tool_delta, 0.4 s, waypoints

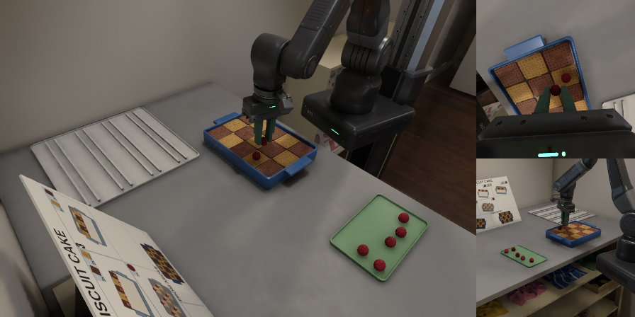R 85 480 663, 1 100 -1, -89 0 -45, 21. Base. Camera 1419, 3 64 77, 100 -4 0

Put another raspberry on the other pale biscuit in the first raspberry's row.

R422548516500499500499 B500500500
